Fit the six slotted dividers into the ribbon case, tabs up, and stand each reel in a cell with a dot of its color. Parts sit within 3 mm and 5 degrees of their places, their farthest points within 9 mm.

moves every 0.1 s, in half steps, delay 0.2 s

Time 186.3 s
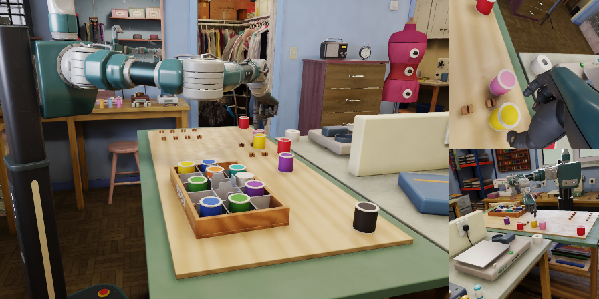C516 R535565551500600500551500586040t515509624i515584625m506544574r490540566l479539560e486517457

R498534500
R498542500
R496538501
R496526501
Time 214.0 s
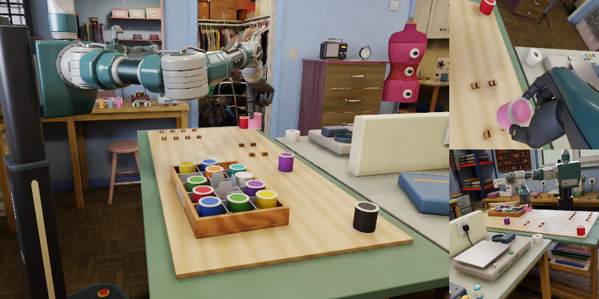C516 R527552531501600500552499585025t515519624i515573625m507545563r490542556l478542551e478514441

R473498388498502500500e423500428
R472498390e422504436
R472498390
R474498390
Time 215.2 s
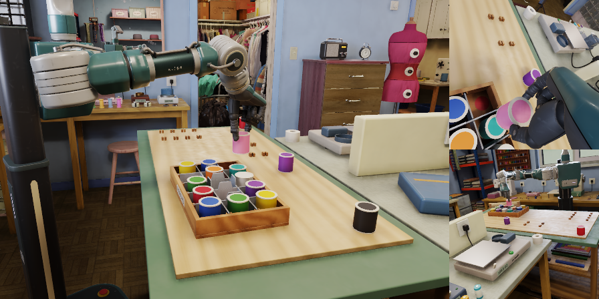C516 R512552460501600500555500584026t515519624i515573625m507545563r490542556l478542551e428514408

R476504392
R478510403
R480516417
R487518445
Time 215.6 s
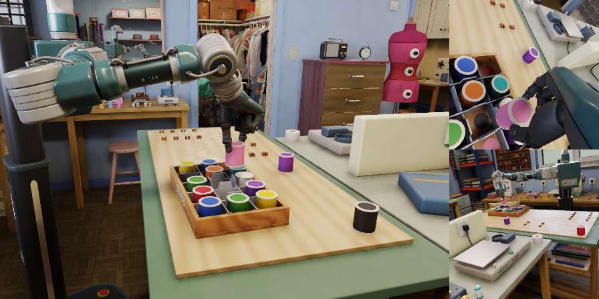C516 R506553437501600501556499583026t515519624i515573625m507545563r490542556l478542551e417520406

R493520470
R498514489
hold
hold
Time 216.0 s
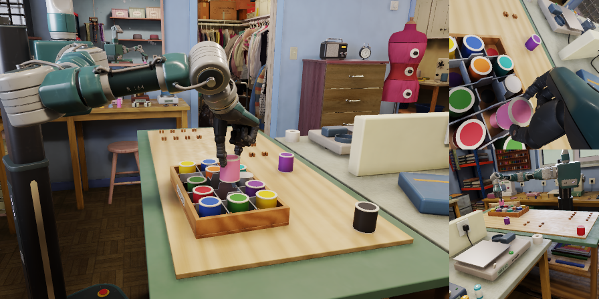C516 R504557426500600500556500583026t515519624i515573625m507545563r490542556l478542551e413521406

hold
hold
hold
R501498506
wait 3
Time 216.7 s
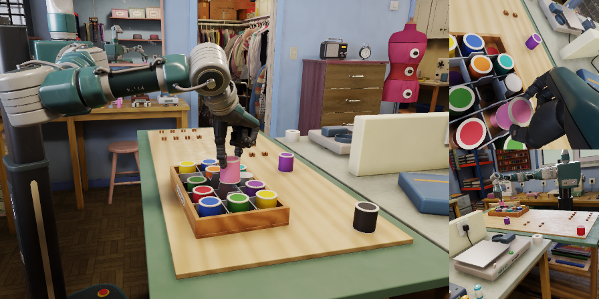C516 R504557426500600500556500583026t515519624i515573625m507545563r490542556l478542551e413521406

R497526504
R497552504
R498564502
R500560502
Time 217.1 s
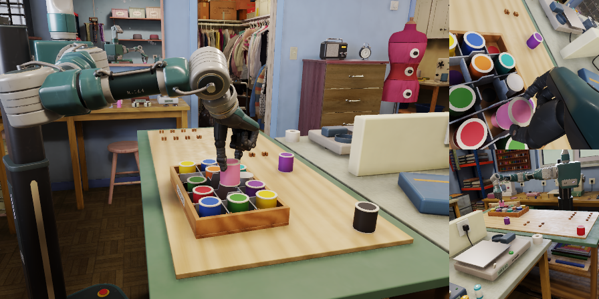C516 R504561427500600500556500583026t515519624i515573625m507545563r490542556l478542551e413521406

R500548502
R499532504
R497516504
R500508502
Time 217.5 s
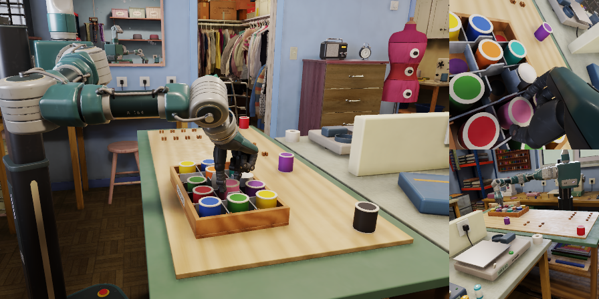C516 R504572427500600500556500583026t515519624i515573625m507545563r490542556l478542551e412525406

hold
hold
hold
Rt500510498i501490498
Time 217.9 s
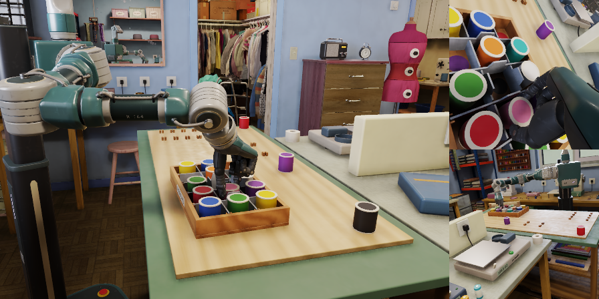C516 R504574427500600500556500583026t515518624i515574625m507545563r490542556l478542551e412525406

R500498502t500499500i500499500
Ri500501500
Rt500499500i500502500
Rt500499500i500502500
Rt500498500i500502500
Rt500492500i500508500m500499504r500500503l500500502
R499488504t500493500m500500506r500499504l500499503
R501464506m500500506r500497504l501498506
R511446520m500500506r500499505
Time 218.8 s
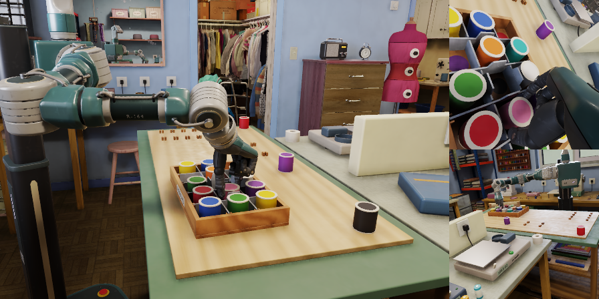C516 R504574427500600500556500583036t514512624i515581625m507544565r490542558l478542552e412525406

R530444550m500499505r500499505l500500503e538492503
R548456577500498500500r500501503l500500502
R559474591r500500502l500500502
R561488594500498500500m500500501r500500502
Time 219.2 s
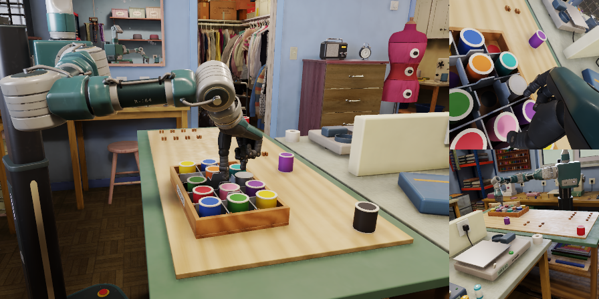C516 R508564433501600500556500583040t515509624i515584625m507544573r490540564l478540557e415523406

R561496596500498500500
R559498595500498500500l500499501
R559500595500498500500
R561500594
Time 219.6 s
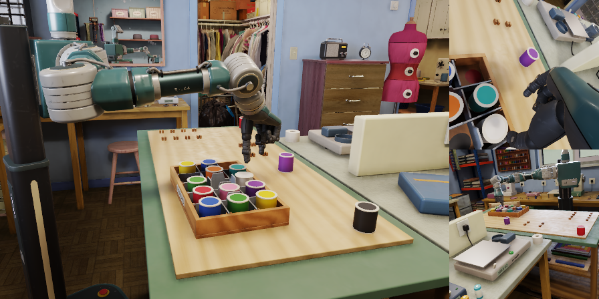C516 R521561452500600500554500584040t515509624i515584625m507544574r490540566l478540559e430520409

R561500594500498498500e583494539
R559500593
R559500593498498500500
R555502591498498500500
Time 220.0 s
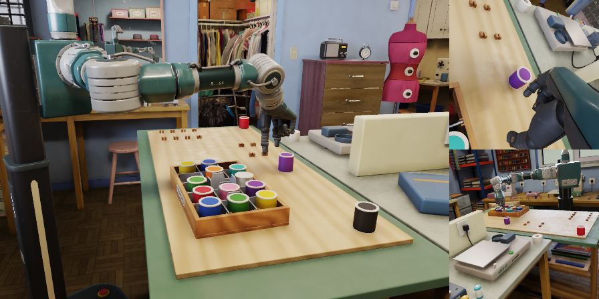C516 R534561471500600500553500585040t515509624i515584625m506544574r490540566l478539560e448517415

R549506582500498498500
R538512563
R523516541
R512514522
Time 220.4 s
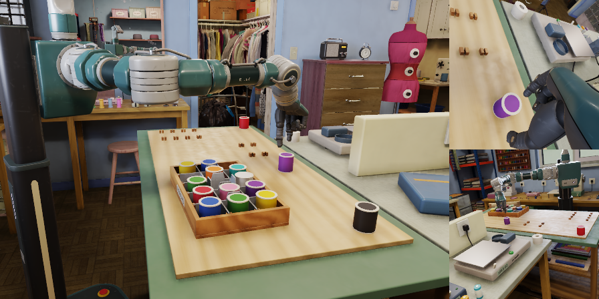C516 R546563489500600500552500586040t515509624i515584625m506544574r490540566l478539560e464515426

R502506511
hold
R496498499500498500500
hold
